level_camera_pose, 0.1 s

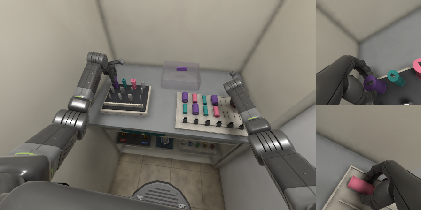R 467 613 500, 3 97 25, 99 0 -13, 28, tips 15 26 125, 24 68 126, 6 69 125, -10 40 66, -21 39 59. L -271 534 633, 0 100 0, 14 0 -99, 31, tips 15 -23 124, 24 -69 125, 7 -69 125, -10 -43 56, -22 -41 51. Base. Head 9 51. Camera 643, 0 78 62, 100 0 0
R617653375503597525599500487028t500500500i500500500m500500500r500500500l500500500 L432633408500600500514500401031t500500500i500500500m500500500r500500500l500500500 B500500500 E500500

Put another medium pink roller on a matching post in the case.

R617653375503597525599500487010t502526491i498487496m499488495r500500497l501500497 L432634408500600500514500401018t501500500i500499500m499500500r500501500 E499500
